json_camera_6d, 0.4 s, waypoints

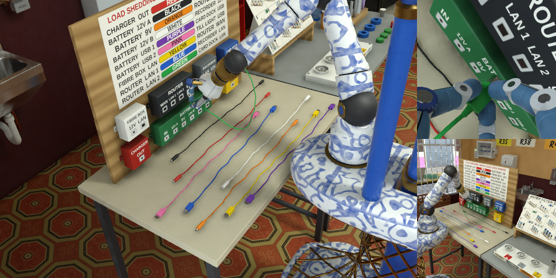R -49 -130 1509, -53 43 73, 19 -78 60, 10, tips 0 -14 146, 9 5 145, -12 8 146. Base. Camera 975, -8 -80 -60
{"arm": {"position": [-0.049, -0.130, 1.509], "rotation": [-0.825, -0.455, -0.335, 0.189, -0.781, 0.595], "gripper": 0.010, "thumb": [0.000, -0.014, 0.146], "index": [0.009, 0.005, 0.145], "middle": [-0.012, 0.008, 0.146]}, "base": [0.000, 0.000, 0.000]}

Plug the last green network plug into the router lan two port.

{"arm": {"position": [-0.058, -0.135, 1.515], "rotation": [-0.821, -0.461, -0.337, 0.197, -0.782, 0.592], "gripper": 0.000, "thumb": [-0.001, -0.001, 0.139], "index": [0.009, 0.004, 0.145], "middle": [-0.001, -0.005, 0.138]}, "base": [0.000, 0.000, 0.000]}
